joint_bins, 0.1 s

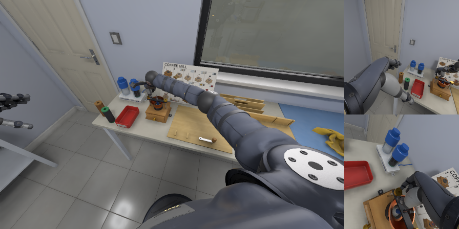R joints 69 17 -67 54 42 -61 39, 746 -141 156, -1 -1 -100, 100 -1 -1, 7, tips 13 32 124, 16 63 125, 6 44 75, -10 41 67, -21 39 60. L joints 21 55 9 115 79 -62 39, 541 296 401, 28 -70 -65, -95 -12 -28, 96, tips 15 12 123, 21 -106 124, 4 -106 125, -13 -107 122, -28 -104 102. Torso joints 783. Base. Head -24 49. Camera 121 -33 671, 60 -27 -75, -41 -91 0

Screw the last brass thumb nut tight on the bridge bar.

128 128 128 128 128 128 128 42 128 126 128 127 129 128 128 128 128 128 128 128 128 128 128 128 128 128 128 128 128 129 255 128 128 128 128 128 128 128 128 128 128 128 128 128 128 128 128 128 128 128 128 128
